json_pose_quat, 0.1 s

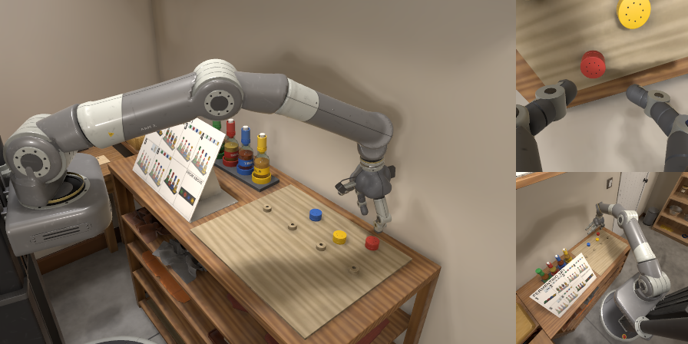R 825 -189 108, 17 1 -99, 16 99 3, 54, tips 0 -40 176, 30 125 157, 0 38 178, -30 125 157. Base. Camera 140 -897 796, 37 78 -50, 91 -42 1
{"arm": {"position": [0.825, -0.189, 0.108], "rotation": [0.084, 0.083, 0.993, 0.011], "gripper": 0.054, "thumb": [0.000, -0.040, 0.176], "index": [0.030, 0.125, 0.157], "middle": [0.000, 0.038, 0.178], "ring": [-0.030, 0.125, 0.157]}, "base": [0.000, 0.000, 0.000]}

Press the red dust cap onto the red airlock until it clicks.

{"arm": {"position": [0.831, -0.202, 0.096], "rotation": [0.088, 0.081, 0.993, 0.010], "index": [0.030, 0.124, 0.157], "middle": [0.000, 0.037, 0.178], "ring": [-0.030, 0.124, 0.157]}}
